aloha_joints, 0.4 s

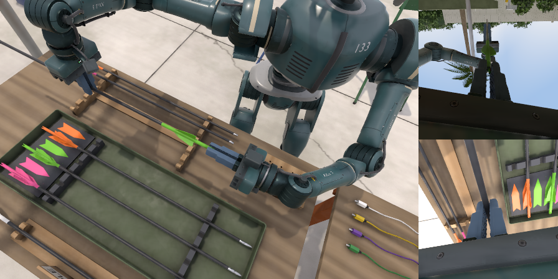R joints 79 101 -62 89 -88 107 97, 289 -610 1018, 0 0 -100, 95 -31 -1, 7. L joints 53 -5 -54 73 -65 52 -81, 406 -252 1025, -30 -95 0, 93 -29 24, 7. Torso joints 348. Base. Camera 664 -260 1517, -50 -1 -87, -17 98 9
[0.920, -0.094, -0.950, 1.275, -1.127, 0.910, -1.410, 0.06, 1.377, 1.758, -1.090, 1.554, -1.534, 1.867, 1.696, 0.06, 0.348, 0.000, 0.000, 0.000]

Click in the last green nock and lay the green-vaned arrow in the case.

[0.918, -0.083, -0.947, 1.286, -1.122, 0.918, -1.410, 0.00, 1.377, 1.755, -1.090, 1.564, -1.528, 1.866, 1.703, 0.00, 0.348, 0.000, 0.000, 0.000]
